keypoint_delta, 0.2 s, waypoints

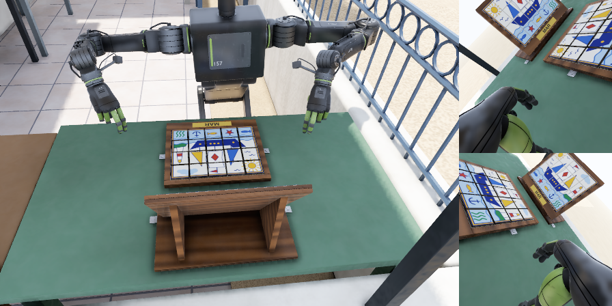R -368 700 859, 1 100 0, 62 -1 -78, 80, tips 15 -1 124, 24 94 125, 6 94 125, -10 40 66, -21 40 59. L 307 720 907, 0 100 0, 28 0 96, 79, tips 15 1 125, 24 -94 126, 7 -94 125, -10 -40 66, -22 -39 59. Base. Camera 793, 2 70 72, 100 -3 0

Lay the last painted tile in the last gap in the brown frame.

R499500501497500504502500496t500500500i500500500m500500500r500500499l500500500 L562494518507500503492500499i500500500m500500500r500500499l500500500 B500500500
